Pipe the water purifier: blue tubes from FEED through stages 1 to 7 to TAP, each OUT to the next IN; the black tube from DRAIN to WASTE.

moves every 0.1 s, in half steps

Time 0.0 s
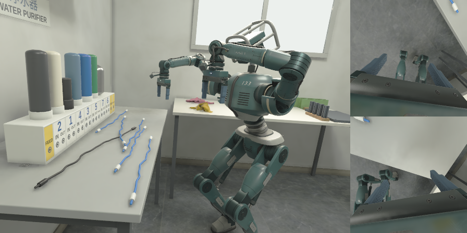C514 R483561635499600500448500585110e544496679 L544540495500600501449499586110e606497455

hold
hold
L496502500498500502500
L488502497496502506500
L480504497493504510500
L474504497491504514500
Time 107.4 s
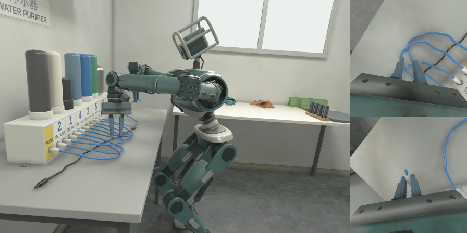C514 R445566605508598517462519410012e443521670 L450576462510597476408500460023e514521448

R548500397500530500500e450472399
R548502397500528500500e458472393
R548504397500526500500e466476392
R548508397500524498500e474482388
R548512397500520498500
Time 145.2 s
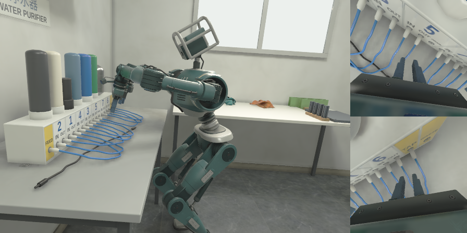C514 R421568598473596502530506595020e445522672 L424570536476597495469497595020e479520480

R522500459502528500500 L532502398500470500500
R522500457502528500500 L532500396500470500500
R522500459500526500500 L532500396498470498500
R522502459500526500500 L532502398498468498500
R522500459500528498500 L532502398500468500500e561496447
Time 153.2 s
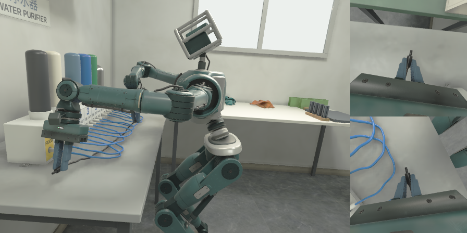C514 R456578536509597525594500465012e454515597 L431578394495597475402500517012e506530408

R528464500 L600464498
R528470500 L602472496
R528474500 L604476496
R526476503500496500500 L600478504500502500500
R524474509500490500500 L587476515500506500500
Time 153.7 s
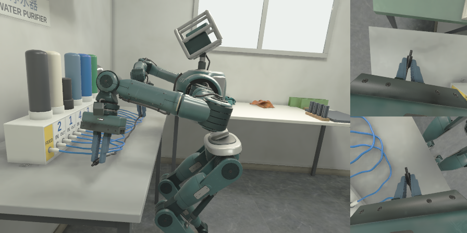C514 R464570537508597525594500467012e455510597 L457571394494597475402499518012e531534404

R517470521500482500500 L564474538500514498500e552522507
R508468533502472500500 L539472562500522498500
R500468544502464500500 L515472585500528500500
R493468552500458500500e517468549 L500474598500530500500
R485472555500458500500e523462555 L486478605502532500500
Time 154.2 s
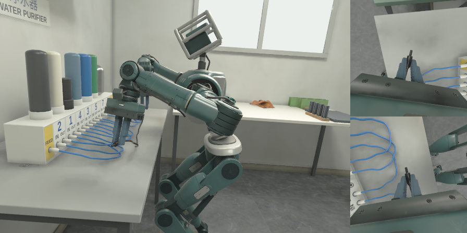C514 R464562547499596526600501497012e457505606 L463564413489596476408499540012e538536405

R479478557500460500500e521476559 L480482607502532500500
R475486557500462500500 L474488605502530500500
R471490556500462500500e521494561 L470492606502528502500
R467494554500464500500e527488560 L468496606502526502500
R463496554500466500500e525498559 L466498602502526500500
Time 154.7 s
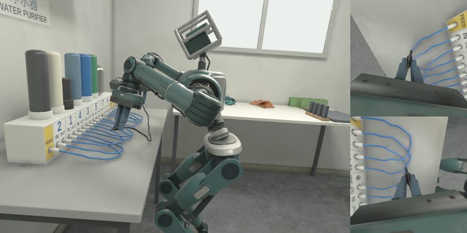C514 R457559562490597524595502531012e463501622 L456561441482596481422497562012e522531404

R461498554500466500500 L464498602502526500500
R461500554500466500500 L462500602502526500500
R459500554500466502500 L460500604502526500500
R459500554500468502500 L460500600502524502500e412466537
R459500554500468500500 L460498600502524502500
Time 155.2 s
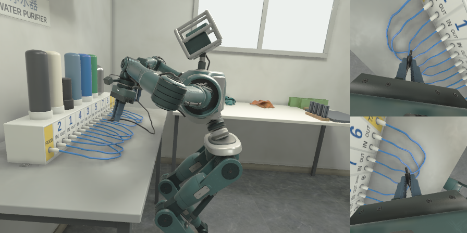C514 R446558577482596520581503558012e470506638 L445561468478596486438497578012e498522411

R457500554500468500500 L458498600502524502500
R455500554498468500500 L458500602502524500500
R455500554498468500500 L458500600504524500500
R457500554500466500500 L458498600502526500500
R459500552500466500500 L458500598502526502500e434484568
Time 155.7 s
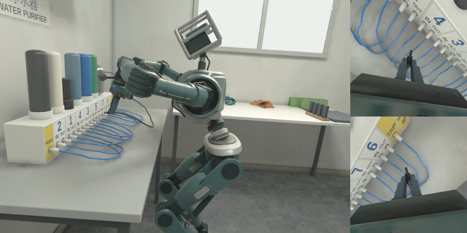C514 R435558591477597513560504580012e478513651 L434561494475597493457496590012e476517427

R457502554500466500500 L458502600502526502500e440484571
R459506554498466500500 L460504600502526502500
R461512552498466500500 L462510600502526500500
R463518552498464502500 L462518598502526500500
R463528552500462502500 L464526598502526502500
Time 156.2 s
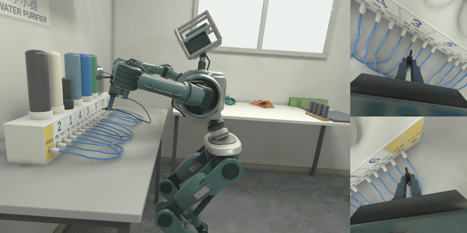C514 R424561606474596503532506595012e486519659 L424564521474597500480494598012e461515447

R467536552500464500500 L469534594502526502500
R473544551500466498500 L473542593502526500500
R477550547498468500500 L477550589502524500500
R484554543498474500500 L483556583502518502500
R488554539500482500500 L488554571502512502500
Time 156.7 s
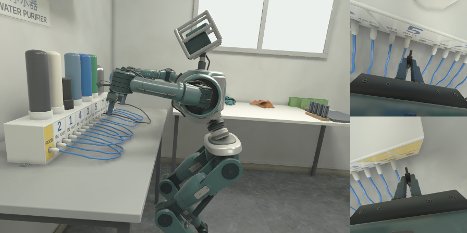C514 R418574618474597495505506600012e492526664 L418577545474596506500493600012e453522467

R494542530 L493542552502506500500
R497528518500496500500 L498528534
R499514510 L499514518
hold
hold
hold
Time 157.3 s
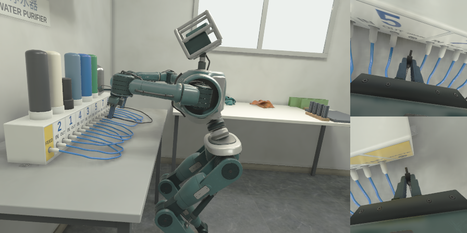C514 R417580622474596495502506600012e494528665 L417582551474596508502493600012e452526475

hold
hold
L502500500
hold
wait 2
R488500499 L486498497498502500500
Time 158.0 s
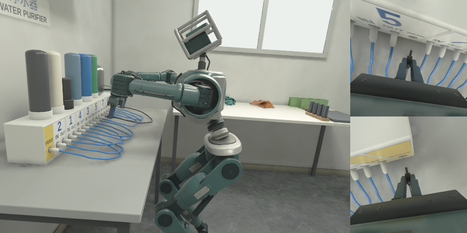C514 R417579622474596495502506600012e494528665 L417582551474596507502493600012e452526475

R476498499498500500500 L472498494496502500500
R472500498 L468498494496500500500
R474500501 L472500496
R480500501 L478500499
R484500499 L482500501
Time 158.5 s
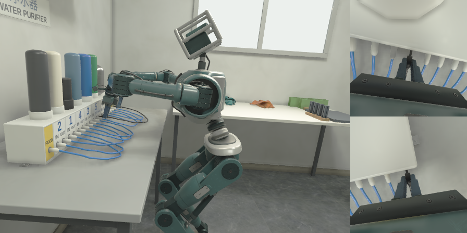C514 R410579622474596494502507600012e490528663 L410582550475597505502495600012e452526477

R484500499500500502500 L482500501500500502500
R482500501 L484500501
L486498499
hold
hold
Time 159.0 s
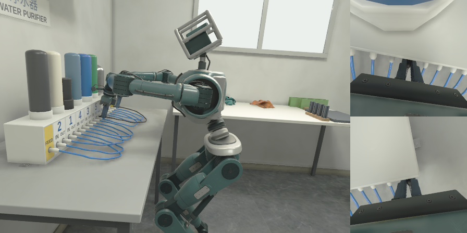C514 R409579622475597494502507600012e488528662 L408582550475597505502495600012e452526478

hold
R484500499500500504500 L482498499500500504500
R476502501500500506500 L470498500500500506500
R470502500 L464500500502498508500
R466504500 L458500500
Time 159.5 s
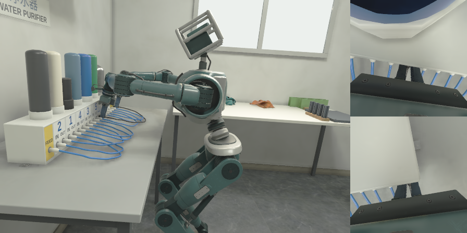C514 R407579622474596494502507600012e486529661 L406582550474597505502496600012e452527480

R468504500 L462500500502500508500
hold
hold
R490500499500500504500 L486498499502498506500
R502498500498500502500 L504496498502498502500
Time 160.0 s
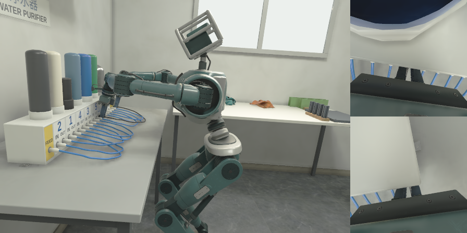C514 R407579622475597494502507600012e486529661 L406582550475597504502496600012e452527480

R504498500498500500500 L508496498502500500500
hold
R502498500
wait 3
R500498498 L504496498
R498498500500500500510 L502496498500500500510
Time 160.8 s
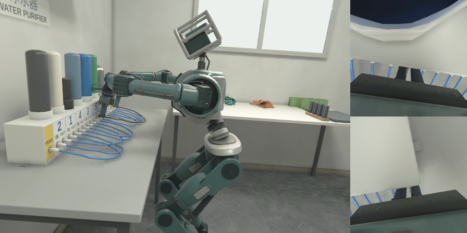C514 R407579622475596493502508600012e487529661 L406582550475597505503495600012e451526479

R498498500500500500508 L502496498500500500508
R500500500
hold
R500500500 L500498500
R502492500 L502492500
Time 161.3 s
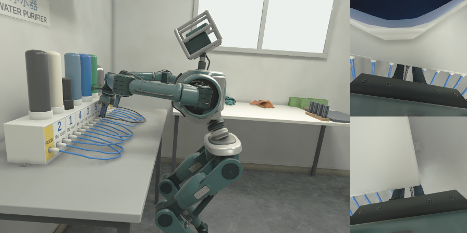C514 R407579622475596493502508600020e486529661 L406581550475597505503495600020e452526479

R506484500 L506484498
R516470505e512486507 L516472495
R526456507500500500505e521478511 L527458491500500500505
R537444512e529482516 L537444486
R547436517500500500524 L547436483500500500524
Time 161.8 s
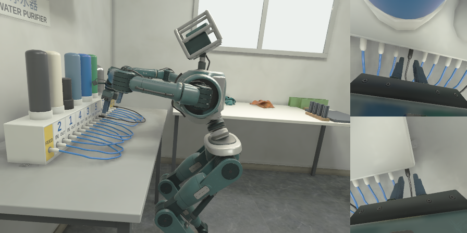C514 R412570623474596493502508600025e491525663 L412572548475597506503495600025e452521475

R555432521 L555432477
R561432525500500498540 L562434471500500500540
R567434528500500498533 L568436468500500500533
R568442530500500500540 L570442468500500498540
R566448530500500500540 L568448468498500498540
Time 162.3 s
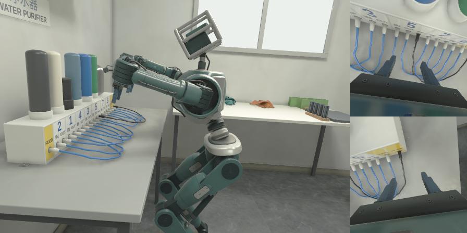C514 R429553630474596493502508600070e504524669 L428555541474596506502494600070e456512464

R561454527500500498540 L560456471498500498540
R547466521 L545468477e515476475
R529478514 L529480484
R514490507 L514490493
L504498498500500500500
